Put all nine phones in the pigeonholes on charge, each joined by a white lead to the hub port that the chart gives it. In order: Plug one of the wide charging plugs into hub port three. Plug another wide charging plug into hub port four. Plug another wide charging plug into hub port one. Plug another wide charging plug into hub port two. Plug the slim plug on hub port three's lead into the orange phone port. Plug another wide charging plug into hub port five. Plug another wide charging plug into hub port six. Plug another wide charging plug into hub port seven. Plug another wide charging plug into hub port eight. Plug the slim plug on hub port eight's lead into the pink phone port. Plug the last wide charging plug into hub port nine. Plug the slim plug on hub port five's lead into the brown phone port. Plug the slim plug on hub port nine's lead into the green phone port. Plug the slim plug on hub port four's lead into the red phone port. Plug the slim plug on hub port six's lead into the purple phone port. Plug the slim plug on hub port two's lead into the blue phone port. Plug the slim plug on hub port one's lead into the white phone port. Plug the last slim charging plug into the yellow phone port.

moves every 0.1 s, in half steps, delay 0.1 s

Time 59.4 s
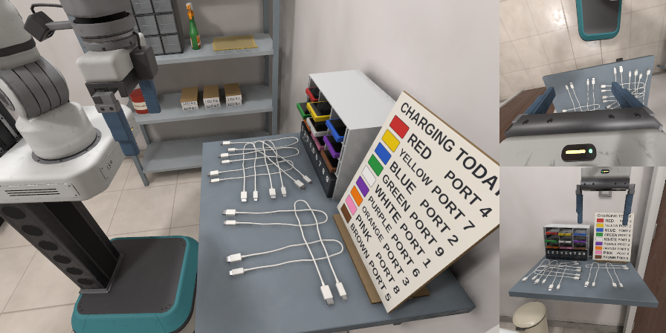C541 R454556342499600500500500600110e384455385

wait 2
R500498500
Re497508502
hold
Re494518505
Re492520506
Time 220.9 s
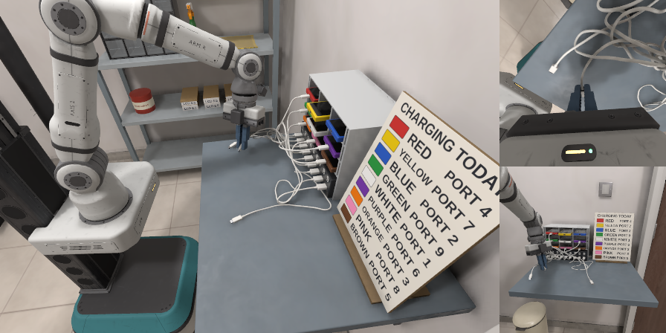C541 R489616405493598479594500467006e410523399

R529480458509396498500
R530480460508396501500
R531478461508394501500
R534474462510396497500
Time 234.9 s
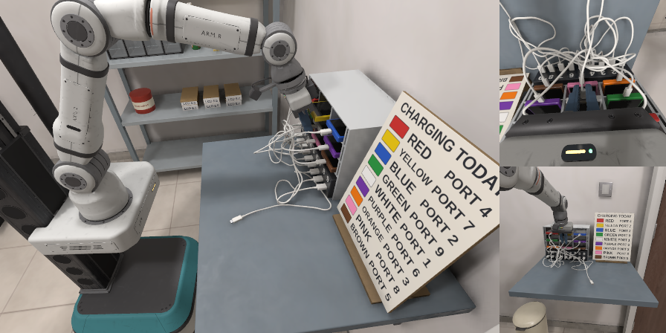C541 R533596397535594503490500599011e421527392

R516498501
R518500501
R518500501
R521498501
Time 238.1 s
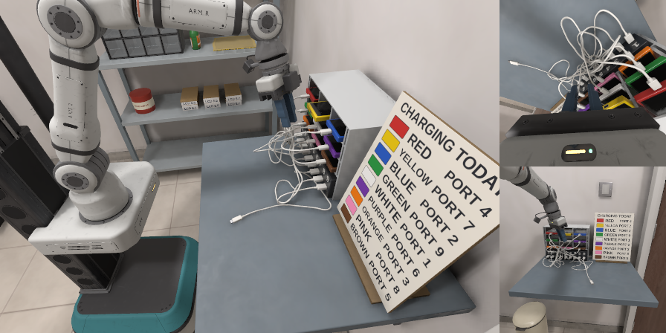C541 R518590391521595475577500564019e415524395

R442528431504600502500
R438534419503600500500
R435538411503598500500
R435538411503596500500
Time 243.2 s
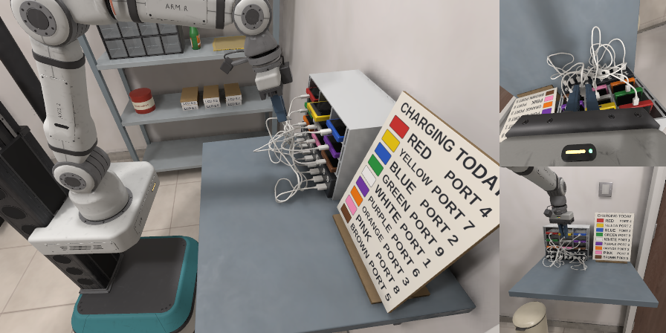C541 R519582393527596500499500600011e410522392

R542508519499478498500
R521508504
R507504500
hold
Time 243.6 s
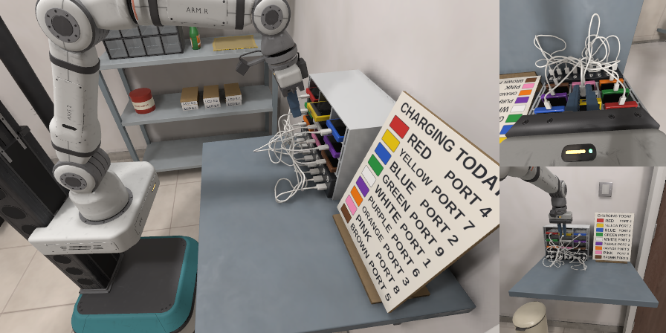C541 R524583395527596503490500599011e415524392

hold
R500500500
R504500502
R508500504
R512500503
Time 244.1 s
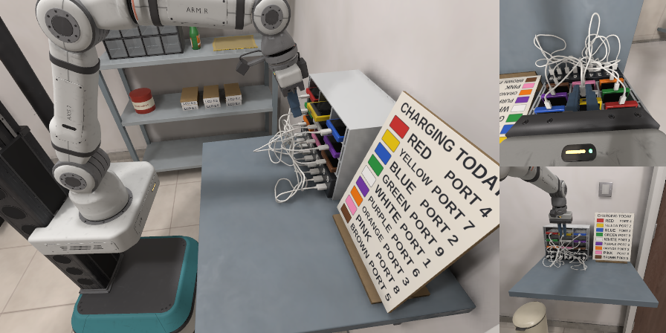C541 R525583395527596503490500599011e416525392

R512500503
R511500502
R511500502
R513500500
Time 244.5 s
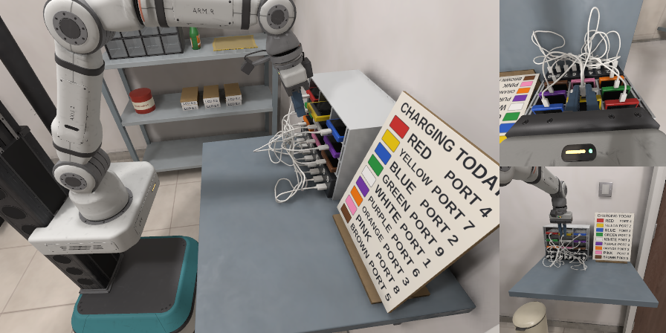C541 R527583396527596503490500599011e419526392

R513500500
R513500500
R511498502
R511498502
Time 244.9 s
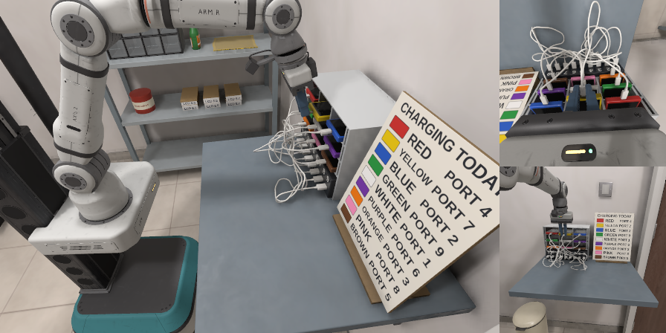C541 R530583396527596503490500599011e421527392

R512500503
R511500502
R513500500
R513498500
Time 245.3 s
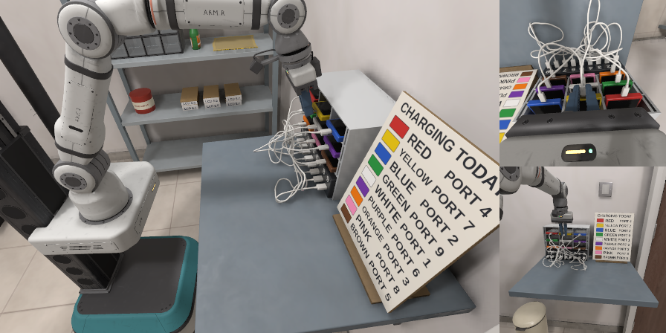C541 R532583396527596503490500599011e424528392

R514500502
R511500502
R511500502
R516500501
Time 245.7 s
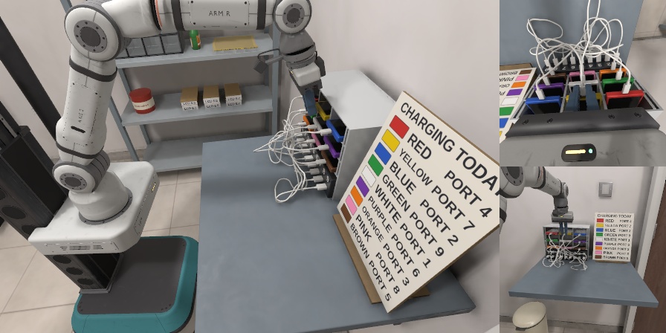C541 R534583397527596503490500599011e426530393

R518500501
R518500501
R521500501
R524500502
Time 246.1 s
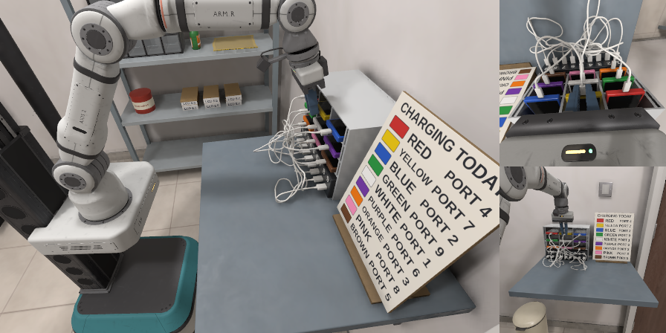C541 R535583397525597502490500599011e429531393

R504502499500500497500
hold
R503502500
hold
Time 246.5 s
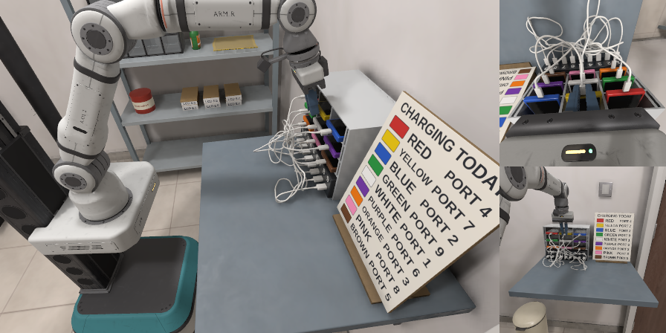C541 R535583397526597503490500599011e428531393

hold
hold
R500500500500500500500
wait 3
R500500500500500500510
R500500500500500500508
hold
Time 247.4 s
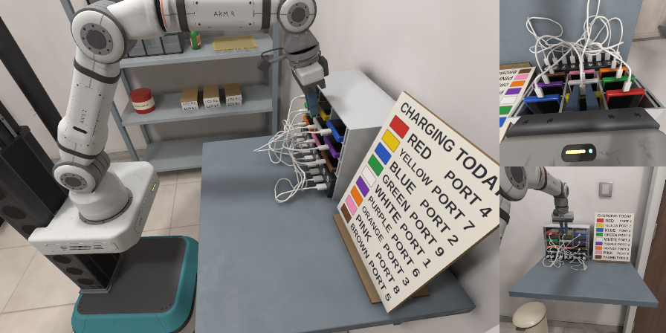C541 R535583397526597503490500599017e428531393

R500500500
R500498500
R494488499500500497500
R483476498
R459460496500500497500
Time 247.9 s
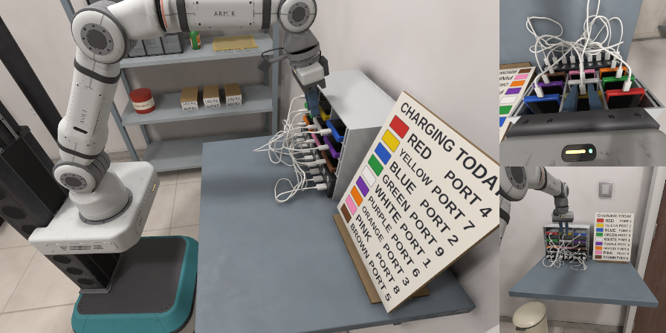C541 R535582397527596503490500599019e426530392

R441450495
R418450492
R406458491500500500540
R399464489500500500540
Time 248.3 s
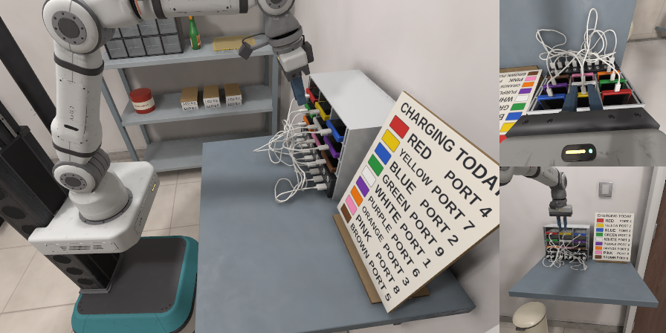C541 R522573395528596503490500599019e410522392

R397464490501500502540
R399466489501500502534
R400468491
R404468490
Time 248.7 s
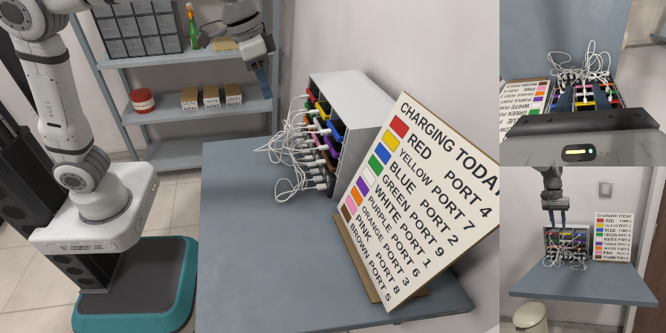C541 R501566393528596503490500599048e390517391

R414470492
R437478493
R459486496
R480494497
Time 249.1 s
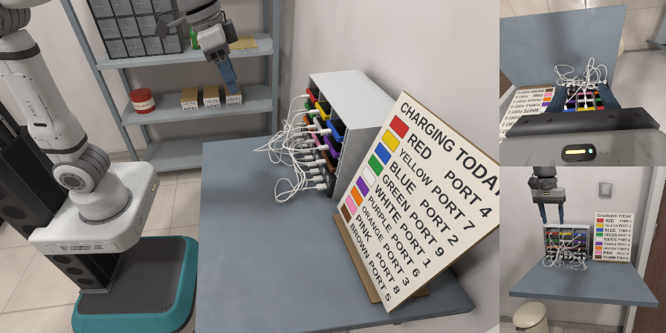C541 R485561391528596503489500599060e377516391

hold
hold
hold
hold
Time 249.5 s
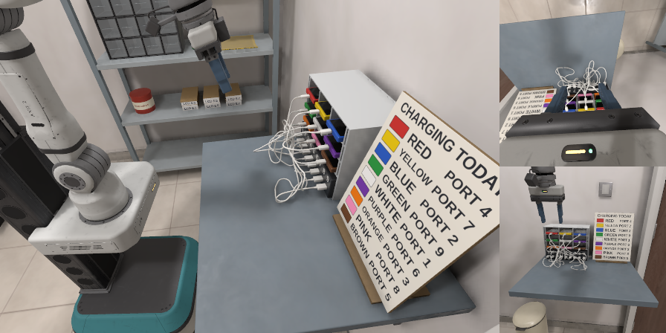C541 R484561391527596503489500599060e376516391

hold
hold
hold
hold
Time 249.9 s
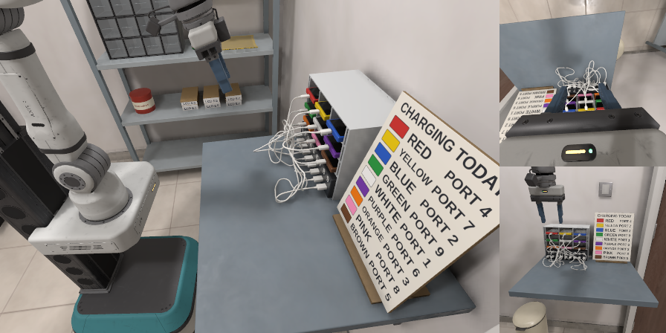C541 R484561391527596503489500599060e376516391

hold
hold
hold
hold
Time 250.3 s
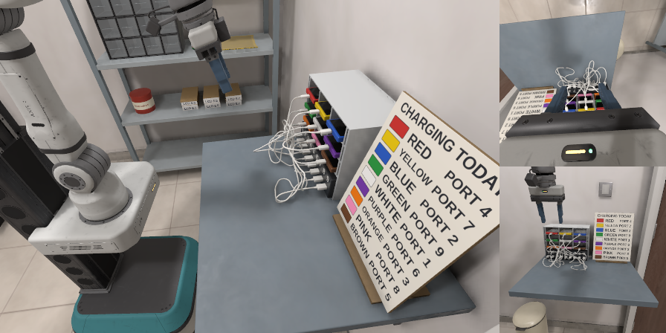C541 R484561391527596503489500599060e376516391

done
